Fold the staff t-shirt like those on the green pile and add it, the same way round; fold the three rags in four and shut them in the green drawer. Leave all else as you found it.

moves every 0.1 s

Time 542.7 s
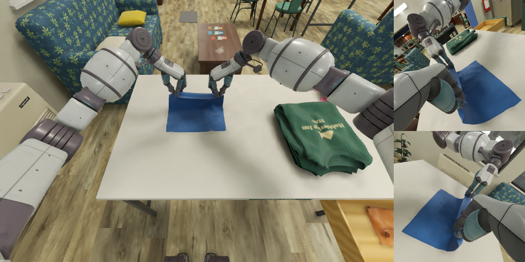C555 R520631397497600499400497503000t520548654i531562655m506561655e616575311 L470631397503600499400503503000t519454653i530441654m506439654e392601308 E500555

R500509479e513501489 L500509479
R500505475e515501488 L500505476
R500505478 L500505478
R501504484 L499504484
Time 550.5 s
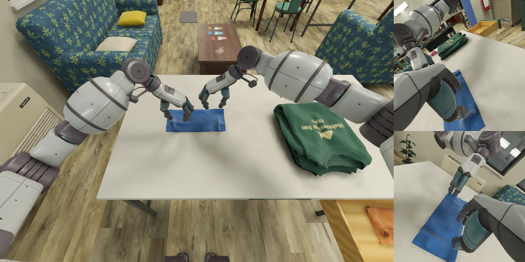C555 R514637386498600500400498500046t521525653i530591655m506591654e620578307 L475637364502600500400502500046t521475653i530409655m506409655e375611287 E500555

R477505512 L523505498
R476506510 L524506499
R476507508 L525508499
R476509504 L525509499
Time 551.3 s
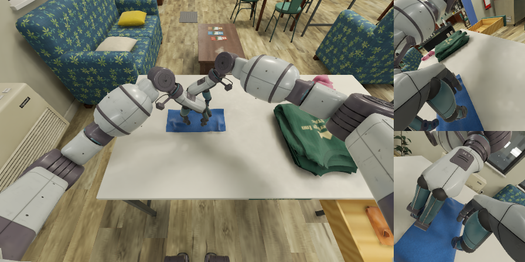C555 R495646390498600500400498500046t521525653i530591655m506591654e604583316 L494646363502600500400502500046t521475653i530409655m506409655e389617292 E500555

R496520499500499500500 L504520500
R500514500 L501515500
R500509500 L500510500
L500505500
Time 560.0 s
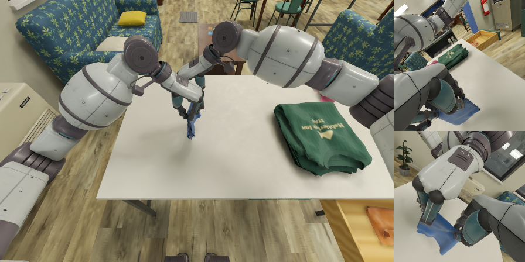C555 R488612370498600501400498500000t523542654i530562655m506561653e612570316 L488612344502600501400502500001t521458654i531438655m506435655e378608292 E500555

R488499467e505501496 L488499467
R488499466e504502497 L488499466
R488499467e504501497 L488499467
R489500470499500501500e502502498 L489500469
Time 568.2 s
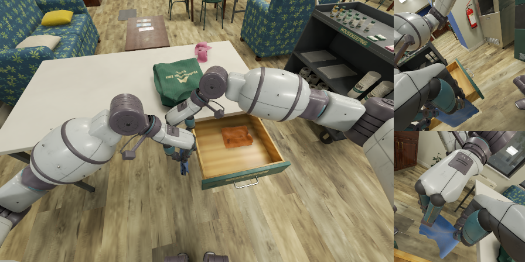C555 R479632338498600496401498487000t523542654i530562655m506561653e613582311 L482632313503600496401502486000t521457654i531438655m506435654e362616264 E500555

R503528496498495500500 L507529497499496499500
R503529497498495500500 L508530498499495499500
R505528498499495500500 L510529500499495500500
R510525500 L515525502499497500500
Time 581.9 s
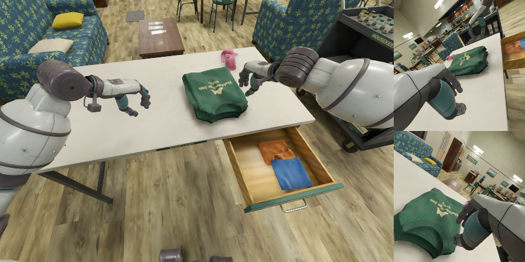C555 R548614388494598520475479594030t521533653i530583655m506584655e649569278 L439616358508599510436513424030t521467653i530416654m505417654e357616252 E500555

B514527501
L501499499 B512524500
B510520500
B508515500
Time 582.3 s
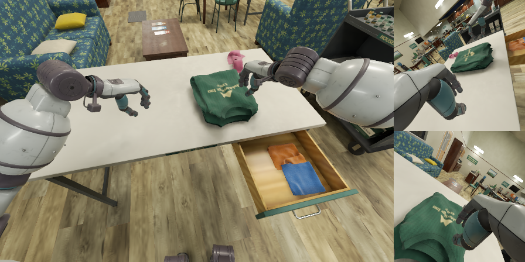C555 R548614388494598520475479594030t521533653i530583655m506584655e649569278 L439616358508599510436513424030t521467653i530416654m505417654e357616252 E500555

B506510500
B503505500
B504502500
B513503500
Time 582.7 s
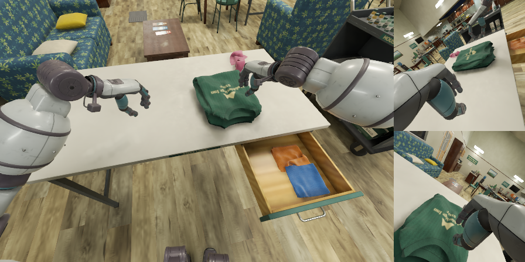C555 R548614388494598520475479594030t521533653i530583655m506584655e649569278 L439616358508599510436513424030t521467653i530416654m505417654e357616252 E500555

B527506500
B540509500
B551512500
B558513500
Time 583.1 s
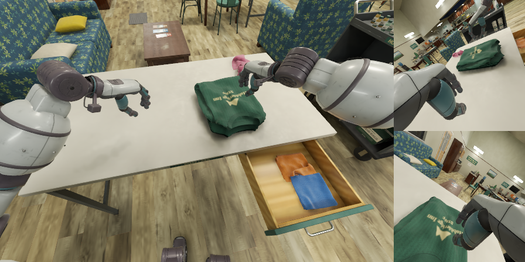C555 R548614388494598521475478594030t521533653i530583655m506584655e649569278 L438616358508599510436513424030t521467653i530416654m505417654e357616253 E500555

B560513500
B559513500
B554512500
B545510500
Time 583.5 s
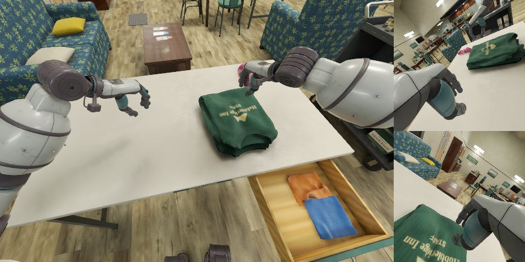C555 R548614388494598520475479594030t521533653i530583655m506584655e648569280 L438616358508599510436513424030t521467653i530416654m505417654e356616255 E500555

B533508500
B520505500
hold
hold
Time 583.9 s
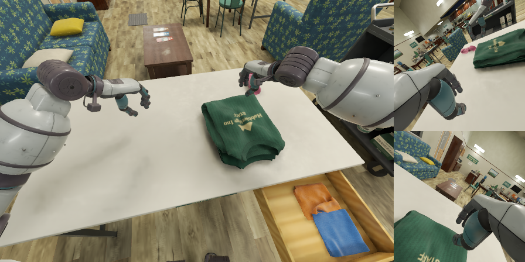C555 R548615387494598520475479595030t521533653i530583655m506584655e649569277 L439617357508599510436513424030t521467653i530416654m505417654e357616251 E500555

hold
hold
hold
hold
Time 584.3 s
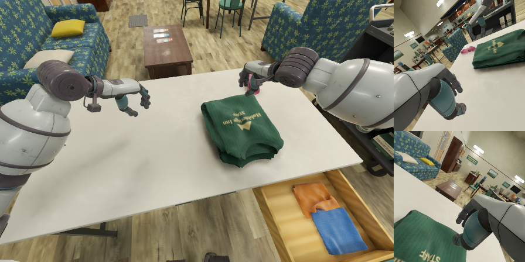C555 R548614388494598520475479594030t521533653i530583655m506584655e649569278 L438616358508599510436513424030t521467653i530416654m505417654e357616252 E500555

hold
hold
hold
hold
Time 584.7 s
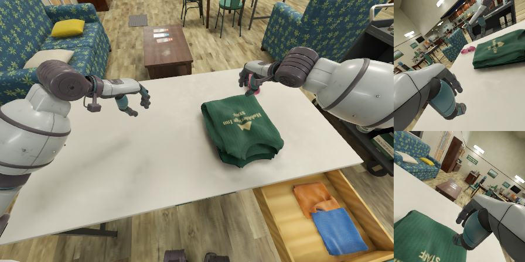C555 R548614388494598520475479594030t521533653i530583655m506584655e649569278 L438616358508599510436513424030t521467653i530416654m505417654e357616252 E500555

R507501507500501500500
R516500515499503500500
R525500522499504500500
R530500528499505499500
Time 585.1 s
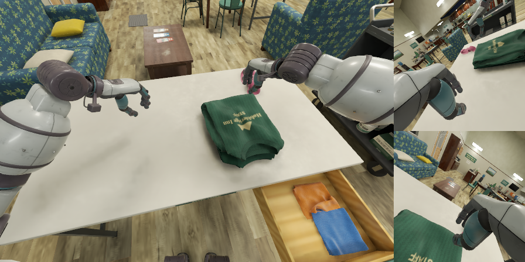C555 R554614393495598520478480595030t521533653i530583655m506584655e649568278 L439616358508599510436513424030t521467653i530416654m505417654e357616252 E500555

R532501531499505499500
R530501532499505500500
R530502533500506500500e495497509
R529502533500506499500
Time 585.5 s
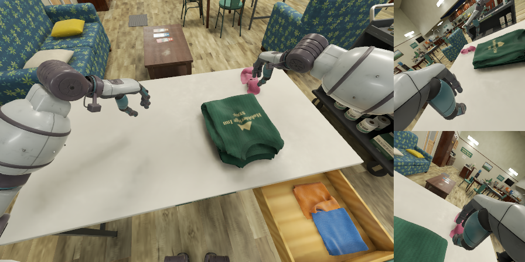C555 R568615407496598518486482597030t521533653i530583655m506584655e647568281 L438616358508599510436513424030t521467653i530416654m505417654e357616252 E500555

R528501534500506499500
R527503535499506499500
R527504536499506499500
R525506536499506499500
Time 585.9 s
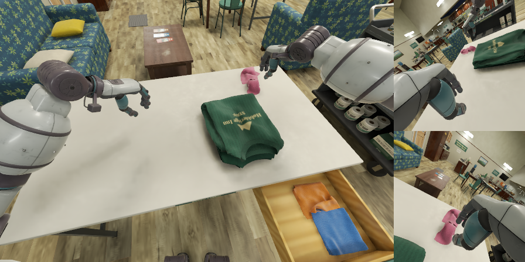C555 R580616422499599516494484598030t521533653i530583655m506584655e643568287 L438616358508599510436513424030t521467653i530416654m505417654e357616252 E500555

R523510536499506499500e484502520
R521513535500505500500e483502521
R518514532500505500500
R516513528500505499500
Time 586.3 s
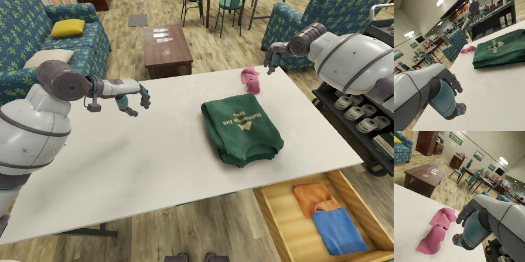C555 R589621436499599514502486599030t521533653i530583655m506584655e635569296 L438616358508599510436513424030t521467653i530416654m505417654e357616252 E500555

R511510522500503499500
R507507515500502499500
R503503507
hold
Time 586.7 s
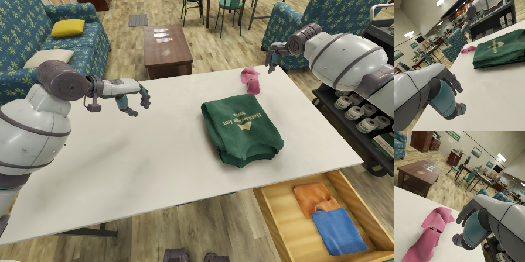C555 R593624443501599513505487599030t521533653i530583655m506584655e630570301 L439616358508599510436513424030t521467653i530416654m505417654e357616252 E500555

R500500500
hold
B500500499
B503498490
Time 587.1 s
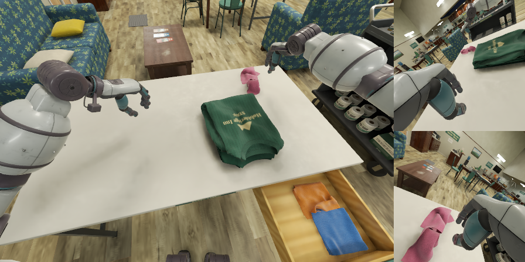C555 R593624443501599514505486599030t521533653i530583655m506584655e630571301 L438616358508599510436513424030t521467653i530416654m505417654e357616252 E500555

B509495473
B514492455
B518490442
R503504502500500501500 B519489438
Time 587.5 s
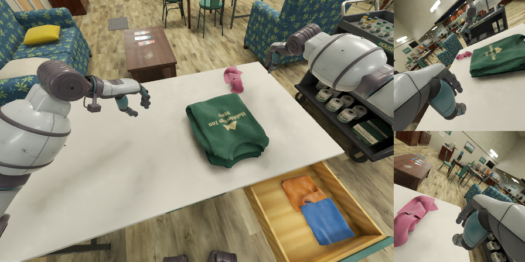C555 R593624443502599514505486599030t521533653i530583655m506584655e631571301 L439616358509599510436513424030t521467653i530416654m505417654e357616252 E500555

B518490440
B515492450
B511494465
B505497484
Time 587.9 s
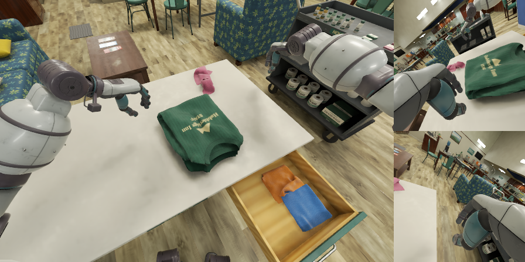C555 R593625443500599514505486599030t521533653i530583655m506584655e630571300 L438616358508599510436513424030t521467653i530416654m505417654e356616252 E500555

hold
hold
hold
hold
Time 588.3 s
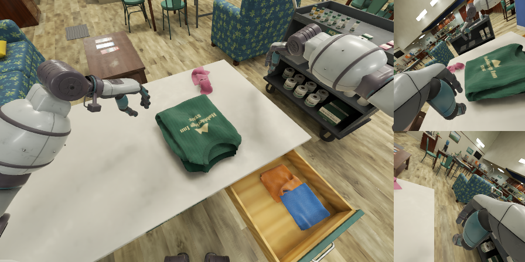C555 R593624443501599514505486599030t521533653i530583655m506584655e631571301 L439616358508599510436513424030t521467653i530416654m505417654e357616253 E500555

hold
hold
hold
hold
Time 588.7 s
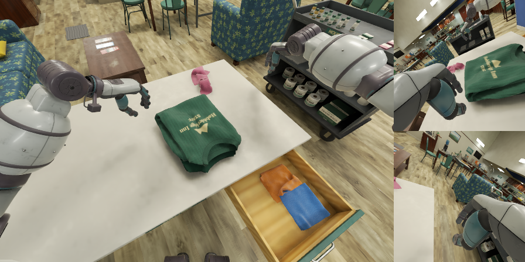C555 R593624443501599514505486599030t521533653i530583655m506584655e630571300 L438616358508599510436513424030t521467653i530416654m505417654e357616252 E500555

L505500509500497500500t500499500m500501500
L511500520499494500500t501498500i500501500
L518500531499491501500t501494499i500503499
L521500538499489501500t501500500i500499500
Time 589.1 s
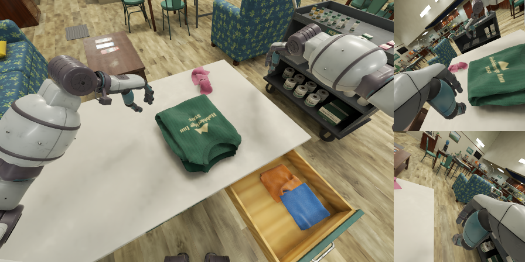C555 R593624443501599514505486599030t521533653i530583655m506584655e631571301 L443616365507599510442512419027t521465653i530417654m506418654e362618260 E500555

L523501541499488501500t500497500i500502500m500501500
L523501541499488501500t500494499i500504499m500503499
L523501540500488501500t500492498i500506499
L523501541500487500500t500504501i500499501m500499501
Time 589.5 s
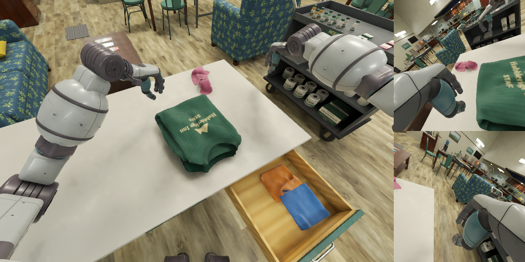C555 R593624443501599514505486599030t521533653i530583655m506584655e631571301 L452617383505600508457509410019t522460652i530421653m506420653e377621277 E500555

L524502541500487500500m500498501
L524503541500487501500
L524503540500488502500
L523503540500488501500
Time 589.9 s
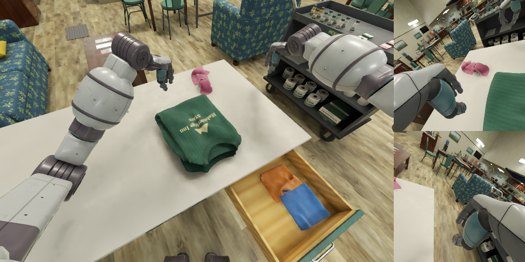C555 R593624443501599514505486599030t521533653i530583655m506584655e630571301 L462618400502600507475507404028t522466653i530418655m506418655e393620292 E500555

L523503540500487501500
L524505540500486501500
L524506540500486500500
L524508540500487500500
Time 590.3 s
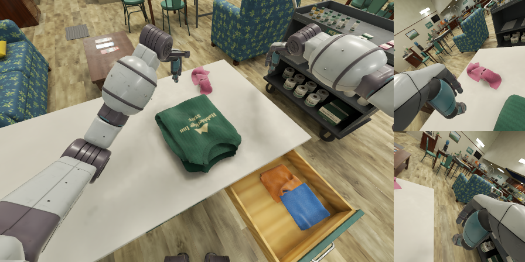C555 R593624443501599514505486599030t521533653i530583655m506584655e630571301 L472620417501600505494505400028t522466653i530418655m506418655e410617304 E500555

L524510539500487500500
L524513538500487501500
L524516538499487501500
L523517538500486500500
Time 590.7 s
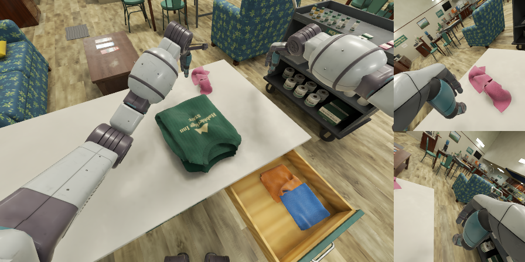C555 R593624443501599514505486599030t521533653i530583655m506584655e631571301 L482625434500600503513503401028t522466653i530418655m506418655e428611314 E500555

L522519537500486500500
L520522534500487500500
L516524529501491500500
L512525523501496501500
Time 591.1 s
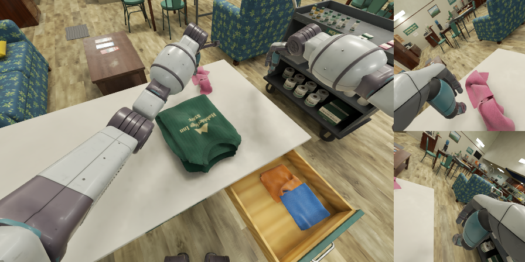C555 R592624443501599514505486599030t521533653i530583655m506584655e630571301 L490634448500600501530501405028t522466653i530418655m506418655e445601322 E500555

L507521517
L505515511
L502509505
hold
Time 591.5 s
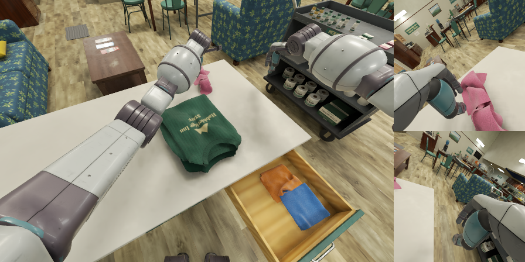C555 R593624443501599514505486599030t521533653i530583655m506584655e630571300 L493641453499600501531502405028t522466653i530418655m506418655e451597324 E500555

hold
hold
L499504500
L499508501
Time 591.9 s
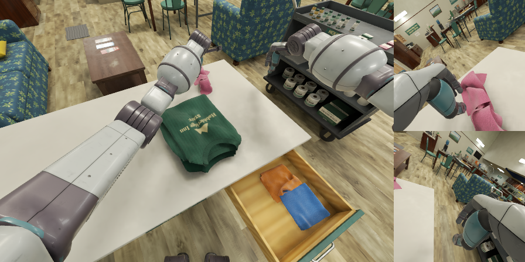C555 R593624443501599514505486599030t521533653i530583655m506584655e630571301 L493641453499600502531502405028t522466653i530418655m506418655e451598323 E500555

L500513501
L501514501
L500515501e498501499
L500515500e495499501
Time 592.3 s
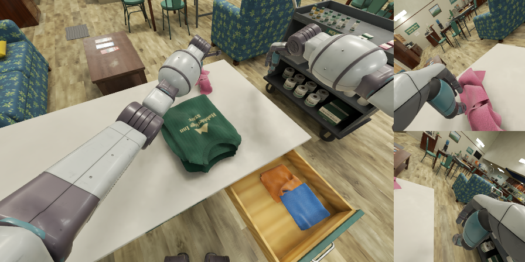C555 R593624443501599514505486599030t521533653i530583655m506584655e630571301 L493647454499600502531502405028t522466653i530418655m506418655e451598323 E500555

L500514501e495498501
L501512501e498498501
L501509500e499499500
L501506500
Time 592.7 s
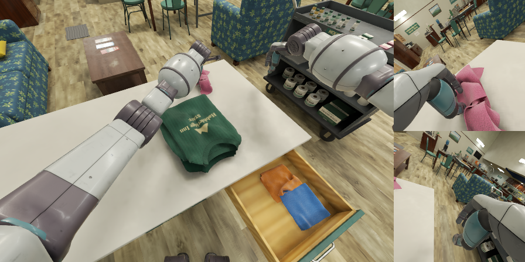C555 R593624443501599514505486599030t521533653i530583655m506584655e631571300 L493652454499600502531502405028t522466653i530418655m506418655e451597324 E500555

L500503500
hold
hold
L500501500
L500502500
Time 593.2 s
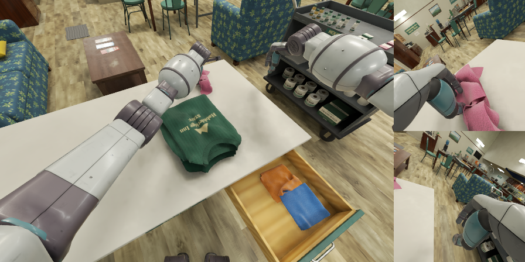C555 R593624443501599514505486599030t521533653i530583655m506584655e631571301 L493653454499600502531502405028t522466653i530418655m506418655e451597324 E500555

L500503500
L500503500
L500504500
L500504500
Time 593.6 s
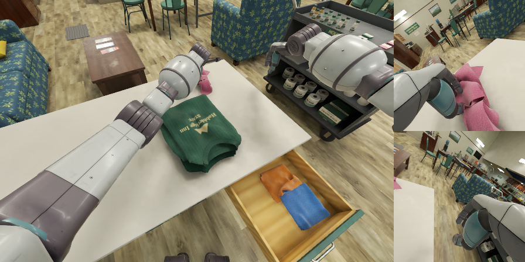C555 R593624443501599514505486599030t521533653i530583655m506584655e631571301 L493654454499600502531502405028t522466653i530418655m506418655e451597323 E500555

L500504500
L500505500
Lt500497500i500503500m500502500
L500504501t500494500i500506500m500505500
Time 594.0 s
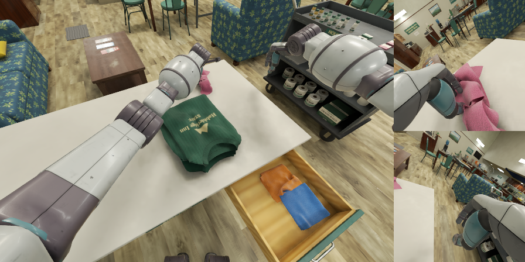C555 R593624443501599514505486599030t521533653i530583655m506584655e630571301 L493655454499600502531502405027t521466653i530419655m506418655e451597324 E500555

L499505503i500506500
L499505504t500494500i500507500m500505500
L499504503t500494500i500507500m500505500
L498504503t500493500i500507500m500505500
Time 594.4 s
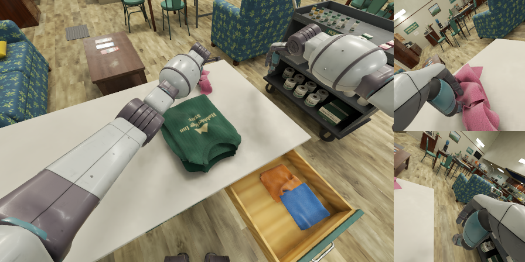C555 R593624443501599514505486599030t521533653i530583655m506584655e630571301 L493654455499600502531502405016t521462654i530427655m506424655e452596325 E500555

L498505504t501493499i500507499m500505500
L498505504t500492499i500507499m500505500
L498504503t501492499i500506500m500505500
L498504503i500505500m500506500
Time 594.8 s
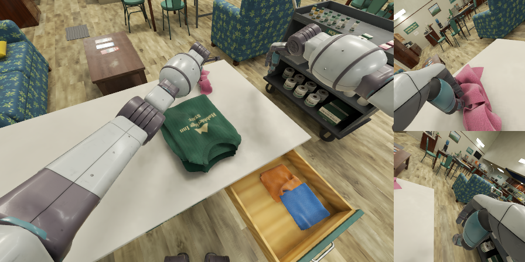C555 R593624443501599514505486599030t521533653i530583655m506584655e630571301 L493655456499600502531502405003t521456654i530434655m506431655e453595325 E500555

L498504504t500494500i500505499m500506500
Lt500494500m500506500
Lt500492499m500506500
Lt501494498m500502499
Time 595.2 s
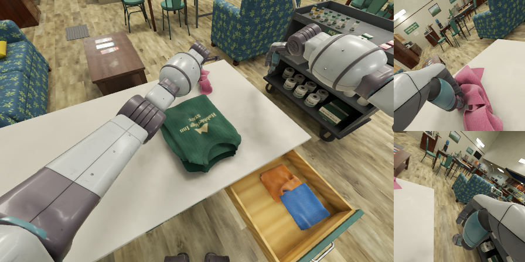C555 R593624443501599514505486599030t521533653i530583655m506584655e630571301 L493654457499600502531502405000t521455655i530436655m505437655e454594326 E500555

Lt501487496i500508497m501504498
Lt502481494i499512496m501505497
Lt503477493i499514495m501507497
hold
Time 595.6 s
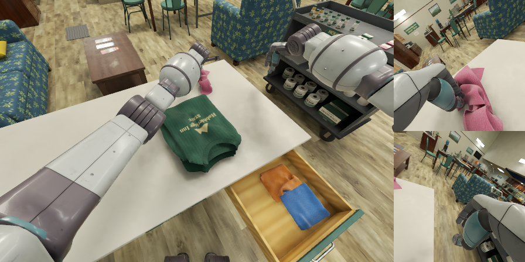C555 R593624443501599514505486599030t521533653i530583655m506584655e630571301 L493654457499600502531502405000t521454655i530437655m506438655e454594325 E500555

hold
Lt503477492i499513495
hold
L499500501500500500500
L496497500e491500501
L493493499e483500501
L488489496500503500500e476504499
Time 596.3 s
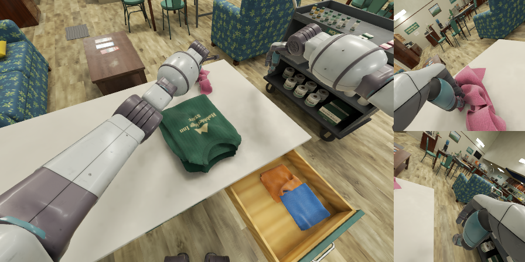C555 R593624443501599514505486599030t521533653i530583655m506584655e630571300 L491653456499600502531502405000t521454655i531438655m506438655e450594325 E500555

L484486494500506500500
L481490493500511500500
L480495493499515500500
L478498492499517500500
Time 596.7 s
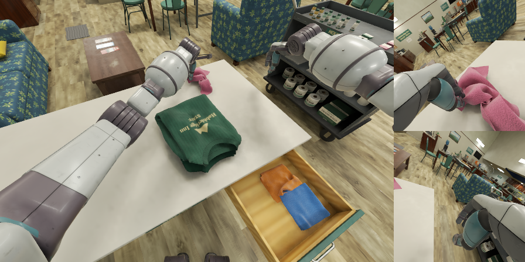C555 R593624443501599514505486599030t521533653i530583655m506584655e631571301 L484648454499600502516502401000t521454655i531438655m506438655e437598323 E500555

L477498492499518499500
L475499491499518499500
L475499490499517499500
L475500490498517499500
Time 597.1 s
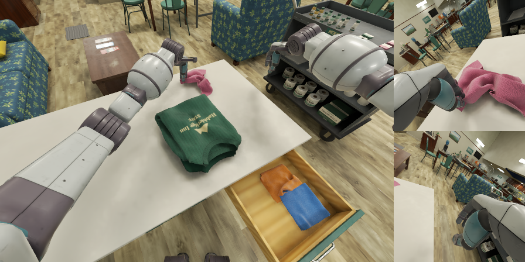C555 R593624443501599514505486599030t521533653i530583655m506584655e631571300 L474648450499600502491502400000t520454655i531438655m506438655e423602319 E500555

L475500491499518500500e476503492
L475501490499518500500
L475502489499517499500
L475501489499517499500
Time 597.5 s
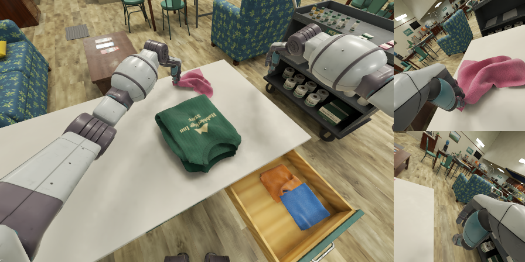C555 R593624443501599514505486599030t521533653i530583655m506584655e630571301 L463648445499600501465500406000t520454655i531438655m506438655e413603316 E500555

L475501489500517499500
L477502490500515500500
L480503492499513500500
L485502494499510500500
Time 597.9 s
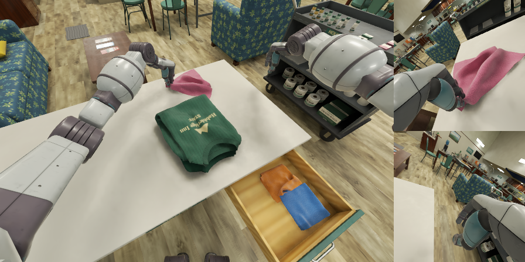C555 R593624443501599514505486599030t521533653i530583655m506584655e631571301 L454649441499600501445501417000t520454655i531438655m506438655e405603313 E500555

L489501496499507499500
L495501497
hold
hold
